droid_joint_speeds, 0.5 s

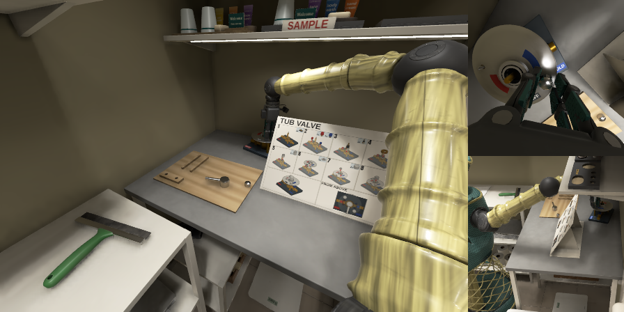R joints 149 49 14 82 129 75 124, 749 -616 120, 0 -1 -100, -86 51 0, 28. Torso joints 463. Base. Head -30 31. Camera 128 -47 495, 74 -43 -52, -51 -86 0

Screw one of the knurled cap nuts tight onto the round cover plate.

[-0.02, 0.05, 0.08, -0.01, -0.06, 0.05, -0.42, 0.75, 0.000, 0.000, 0.000, 0.000, 0.00, 0.00]
